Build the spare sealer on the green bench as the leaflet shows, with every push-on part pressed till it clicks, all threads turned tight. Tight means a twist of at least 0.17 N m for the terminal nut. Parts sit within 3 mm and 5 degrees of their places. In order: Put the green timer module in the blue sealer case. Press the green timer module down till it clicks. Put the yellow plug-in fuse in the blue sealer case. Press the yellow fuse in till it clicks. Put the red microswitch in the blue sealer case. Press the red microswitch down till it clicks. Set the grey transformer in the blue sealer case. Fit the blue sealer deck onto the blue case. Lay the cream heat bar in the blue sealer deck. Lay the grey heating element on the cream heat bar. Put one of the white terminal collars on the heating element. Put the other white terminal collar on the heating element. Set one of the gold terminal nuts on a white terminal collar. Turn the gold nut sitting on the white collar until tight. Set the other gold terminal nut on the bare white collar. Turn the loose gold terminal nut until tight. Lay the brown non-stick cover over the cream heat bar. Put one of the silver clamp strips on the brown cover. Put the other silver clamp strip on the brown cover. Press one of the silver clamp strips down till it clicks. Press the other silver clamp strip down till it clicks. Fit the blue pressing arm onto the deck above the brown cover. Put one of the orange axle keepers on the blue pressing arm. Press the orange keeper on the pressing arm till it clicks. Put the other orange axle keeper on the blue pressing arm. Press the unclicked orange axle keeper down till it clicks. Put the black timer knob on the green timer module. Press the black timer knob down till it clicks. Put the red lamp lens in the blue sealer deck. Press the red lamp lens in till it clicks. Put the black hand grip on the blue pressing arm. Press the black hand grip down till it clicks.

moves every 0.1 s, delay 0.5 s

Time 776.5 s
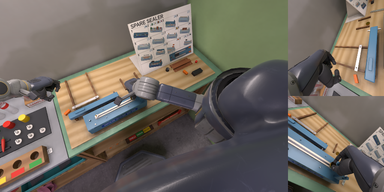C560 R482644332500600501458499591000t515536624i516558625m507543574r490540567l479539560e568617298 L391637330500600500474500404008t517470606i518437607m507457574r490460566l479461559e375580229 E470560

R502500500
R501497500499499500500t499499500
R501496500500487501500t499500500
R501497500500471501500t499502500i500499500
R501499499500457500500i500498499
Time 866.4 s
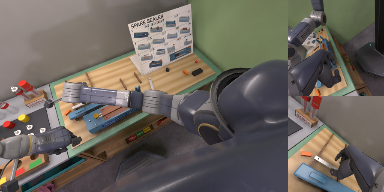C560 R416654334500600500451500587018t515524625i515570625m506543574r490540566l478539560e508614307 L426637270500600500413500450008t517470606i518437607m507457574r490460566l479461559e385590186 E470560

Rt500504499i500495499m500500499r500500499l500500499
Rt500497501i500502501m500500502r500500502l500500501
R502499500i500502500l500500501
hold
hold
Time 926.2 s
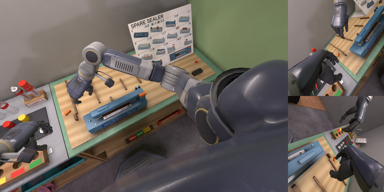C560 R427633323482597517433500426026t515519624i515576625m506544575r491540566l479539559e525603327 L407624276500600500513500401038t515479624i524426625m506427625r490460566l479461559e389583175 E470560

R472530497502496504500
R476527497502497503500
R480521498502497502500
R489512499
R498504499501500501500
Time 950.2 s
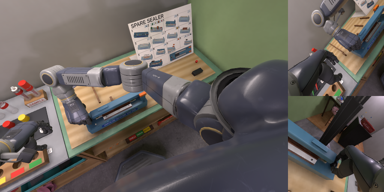C560 R432648303500600498550499414009t515530624i515563625m507545562r490543556l478542551e490587318 L407624276500600500513500401038t515479624i524426625m506427625r490460566l479461559e389583175 E470560

Ri500502500m500499505r500499502l500500503
Rm500499506r500498506l500499504
Rm499500506r500498505l501498506
Rm499500502r500498504l500498503
R502494500m500498504r500498503l500499502e500495503
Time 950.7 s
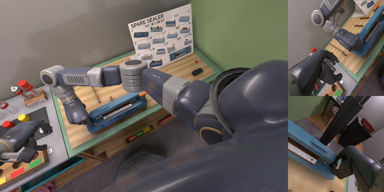C560 R432648303500600498550499414014t515527624i515566626m507545562r490543556l478542551e490587318 L407624276500600500513500401038t515479624i524426625m506427625r490460566l479461559e389583175 E470560

R502488500m500499504r500499503l500500502
R502486500501500500500m500499504
R503488499502500500500r500500502
R503493499m500501502r500500502l500500501
R502497499
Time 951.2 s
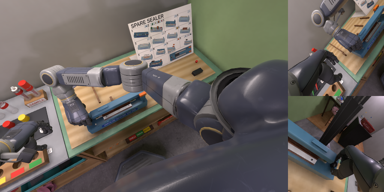C560 R432648303500600498550499414015t515526624i515569626m506545569r490541561l478540556e490587318 L407624276500600500513500401038t515479624i524426625m506427625r490460566l479461559e389583175 E470560

Rr500501501l501499501
Rl501499501
Rt500504500i500494500
hold
Rt500504500i500493500
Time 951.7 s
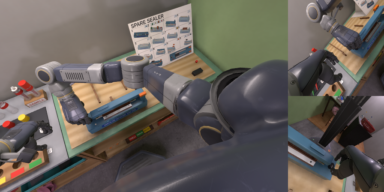C560 R433643303500600500550500414015t515526624i515569626m506543573r490539565l478540558e491585321 L407624276500600500513500401038t515479624i524426625m506427625r490460566l479461559e389583175 E470560

Rt500504500i501493500
Ri501493500
Rt500504500
Rt500504500
Rt500504500
Rt500504500
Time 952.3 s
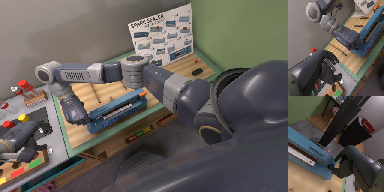C560 R433643303500600500550500414009t515529624i515563626m506544574r490540566l479539560e491585321 L407624276500600500513500401038t515479624i524426625m506427625r490460566l479461559e389583175 E470560

Rt500503499i500495498
Rt500502500i500500499
R501503499i500501500
R501507499
R501508500
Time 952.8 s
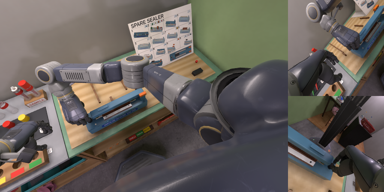C560 R433643303500600500550500414000t515535624i516556626m506544574r490540566l479539560e491585321 L407624276500600500513500401038t515479624i524426625m506427625r490460566l479461559e389583175 E470560

R501508500
R502511500
R503515500
R503516500500500499500
R503518500
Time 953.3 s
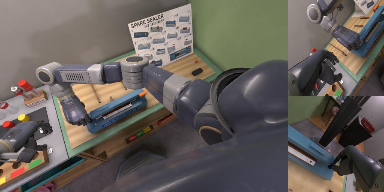C560 R433644302500600500550500414000t515538624i516556625m506544574r490540566l479539560e491586320 L407624276500600500513500401038t515479624i524426625m506427625r490460566l479461559e389583175 E470560

hold
R503516501t501505499i501497499
R502509500t501510497i501492497m500500497r500500498l500500498
R501501500t502515495i502487495r500500497
R501494500m500500497l501500497
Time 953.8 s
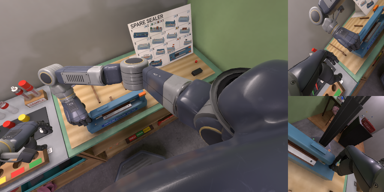C560 R432646303499600500550500414000t515536624i516555625m506544574r490540566l479539560e489586320 L407624276500600500513500401038t515479624i524426625m506427625r490460566l479461559e388583176 E470560

R502489500m500500497r500500497
R502489499t501513495i502488495m500500497r500500497l501501497
Rt500496502i499504502m500500502r500500502l500500502
Rm500500502r499501504
Rt500497501l500500504
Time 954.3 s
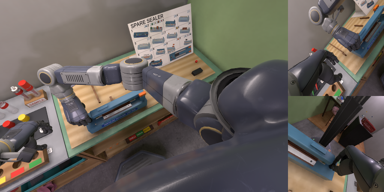C560 R432646303500600500550500414000t515537624i516555625m506544572r490540564l479539558e490586320 L407624276500600500513500401038t515479624i524426625m506427625r490460566l479461559e388583175 E470560

Rm500500503r500500502l500500502
hold
Rt500492500i499507500
Rt500484500i499515499
hold
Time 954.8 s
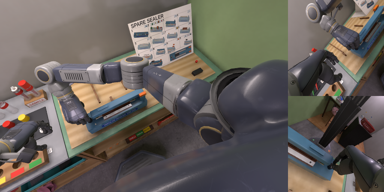C560 R433643302500600500550500414000t515539624i516555625m506544571r490540564l479539558e490586320 L407624276500600500513500401038t515479624i524426625m506427625r490460566l479461559e388583175 E470560

hold
Ri500504500
hold
hold
hold
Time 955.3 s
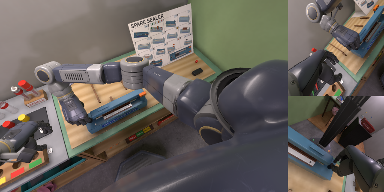C560 R433643302500600500550500414005t515532624i515561626m506544574r490540566l479539560e490586320 L407624276500600500513500401038t515479624i524426625m506427625r490460566l479461559e389583175 E470560

R502502500
R502508500
R502512500e498500498
R501513499
R501509499
hold
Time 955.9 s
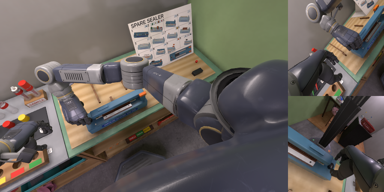C560 R433643302500600500550500414020t515522624i515571625m506544574r490540566l479539560e490586320 L407624276500600500513500401038t515479624i524426625m506427625r490460566l479461559e389583175 E470560

R502500500
hold
hold
Rt500505500i500496500
hold
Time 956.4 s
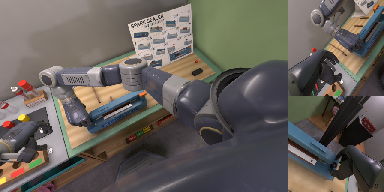C560 R433649302500600500550500414020t515522624i515571625m506544574r490540566l479539560e490587319 L407624276500600500513500401038t515479624i524426625m506427625r490460566l479461559e389583175 E470560

Rt500505500
Rt500504500i500496500
Rt500504500i500496500
Rt500499500
Ri500496500
Ri500496500
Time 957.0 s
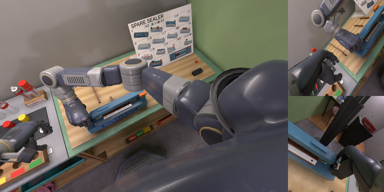C560 R433649302500600500550500414015t515526624i515568625m506544574r490540566l479539560e490587319 L407624276500600500513500401038t515479624i524426625m506427625r490460566l479461559e389583175 E470560

Ri500496500
Rt500502500i500499500
Rt501507498i501495498m500500499r500500499l500500499
Rt501512498i502491497m500500497r500500497l500500497
R501499500500498500500t501508498i501493498
R501499500500495500500i501493498m500500497r500500497
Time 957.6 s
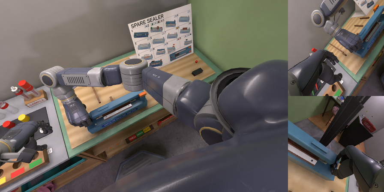C560 R433649302500600500550500414012t515526624i515562626m506544574r490540566l479539560e490587319 L407624276500600500513500401038t515479624i524426625m506427625r490460566l479461559e389583175 E470560

R501499500500493500500i501492498m500500497r500500497l501501498
R501499499500493501500t500507498m500500497l501501498
R501499500500494501500m500500497r500500497l501501498
Rt499508498i501491497m500500497r500500497l500500498
Rm500500497l500500498
Rm500500497r500501497l500500498
hold
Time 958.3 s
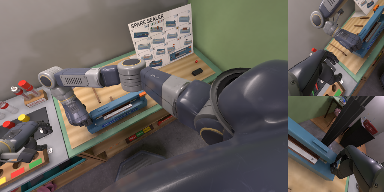C560 R433649303501600500556499417009t516528624i516562625m507544570r490540562l479539556e488586318 L407624276500600500513500401038t515479624i524426625m506427625r490460566l479461559e389583175 E470560

Rt499504499i501495499m500500499r500500499
Rt500499500i500499500m500500502r500499501l500500501
Rt500498500i500501500m500500502
Rt500497500i500502500
R502500499i500502500
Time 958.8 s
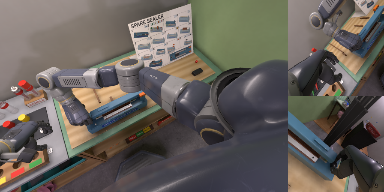C560 R433649303500600499560500420009t516529624i516562625m507544565r491540558l479540553e487586317 L407624276500600500513500401038t515479624i524426625m506427625r490460566l479461559e389583175 E470560

Rt500499500
Rt500501500i500503500m500500501r500500501l500500501
Rm500500502r500500503l500499502
Rt499500501m499501503r500500503l501498503
Rm499501503l501498503
R501493500t499499500m500500502r500500502
R501482500m500500502r499500502l500500502
R501469499m500500502
